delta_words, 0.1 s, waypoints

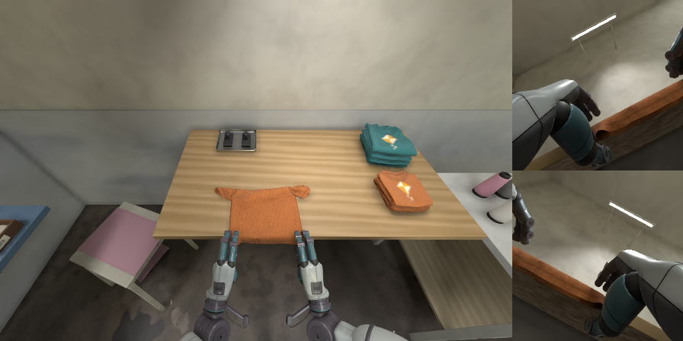R 150 688 278, -13 17 98, -3 -98 17, 65, tips 21 15 153, 30 100 154, 6 100 154. L -78 683 276, 14 18 97, -2 98 -18, 65, tips 22 -15 153, 30 -100 154, 6 -100 155. Base. Head 0 48. Camera 672, 0 74 67, 100 0 0

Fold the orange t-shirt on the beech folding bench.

R left 1 up 3 away 9 tipnear 1 close 1t499501500i500500500m500500500 L up 3 away 10 tipnear 1 open 1t500500500m500500500 B500500500 E498500
